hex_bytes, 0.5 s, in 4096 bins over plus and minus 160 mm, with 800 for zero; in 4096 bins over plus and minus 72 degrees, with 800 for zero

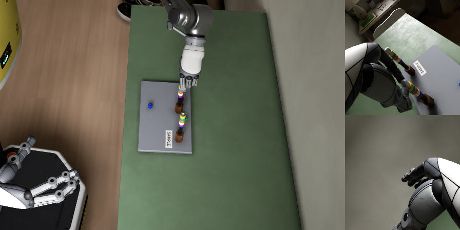R -166 886 533, 63 -7 77, 77 4 -63, 104, tips 9 -10 133, 25 112 135, 7 113 135, -11 113 131. L 149 1292 1077, 0 100 0, 8 0 100, 2, tips 18 -39 122, 19 -65 124, 7 -48 67, -11 -47 60. Base. Camera 1444, 7 80 59, 100 -9 0

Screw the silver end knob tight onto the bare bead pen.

800800800800800800000800800800800800800800800800800800800800800800800800800E047EF8728027F37AC7F480080E88A80181B875800800800
